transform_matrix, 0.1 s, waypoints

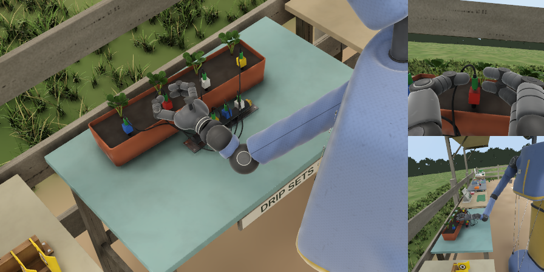R 865 -270 166, 96 -28 0, -28 -96 1, 24, tips 0 -24 158, 15 23 160, -15 23 160. Base. Camera -219 844 1622, 44 -52 -73, -82 -56 -10
matrix: -0.002 -0.279 0.960 0.865 0.007 -0.960 -0.279 -0.270 1.000 0.006 0.004 0.166; gripper: 0.024; thumb: 0.000 -0.024 0.158; index: 0.015 0.023 0.160; middle: -0.015 0.023 0.160
base: 0.000 0.000 0.000

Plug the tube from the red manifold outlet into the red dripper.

matrix: 0.010 -0.279 0.960 0.868 -0.001 -0.960 -0.279 -0.271 1.000 0.002 -0.010 0.166; gripper: 0.025; thumb: 0.000 -0.024 0.159
base: 0.000 0.000 0.001
